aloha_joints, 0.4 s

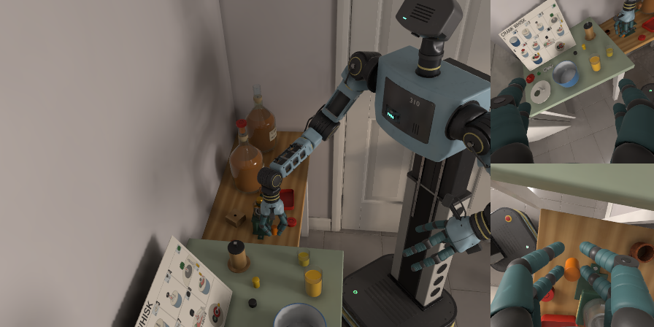R joints 19 19 -26 74 34 -75 45, 495 -193 106, 11 19 -98, 88 -48 0, 18, tips 19 -17 131, 19 17 131, -19 19 132, -19 -19 132. L joints -7 41 47 127 -89 97 -145, 402 355 505, 58 -53 -62, -81 -47 -35, 112, tips 19 66 131, 19 -66 131, -19 -66 131, -19 66 131. Torso joints 867. Base. Camera 1002 797 1364, -31 -71 -64, -87 47 -11
[-0.130, 0.719, 0.822, 2.214, -1.554, 1.692, -2.537, 1.00, 0.019, 0.066, 0.131, 0.019, -0.066, 0.131, -0.019, -0.066, 0.131, -0.019, 0.066, 0.131, 0.335, 0.337, -0.452, 1.288, 0.590, -1.315, 0.786, 0.16, 0.019, -0.017, 0.131, 0.019, 0.017, 0.131, -0.019, 0.019, 0.132, -0.019, -0.019, 0.132, 0.867, 0.000, 0.000, 0.000]

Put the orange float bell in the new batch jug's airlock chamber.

[-0.130, 0.720, 0.822, 2.217, -1.554, 1.693, -2.534, 1.00, 0.019, 0.066, 0.131, 0.019, -0.066, 0.131, -0.019, -0.066, 0.131, -0.019, 0.066, 0.131, 0.252, 0.450, -0.386, 1.639, 0.639, -1.527, 0.945, 0.17, 0.019, -0.017, 0.131, 0.019, 0.018, 0.131, -0.019, 0.017, 0.131, -0.019, -0.017, 0.131, 0.867, 0.000, 0.000, 0.000]
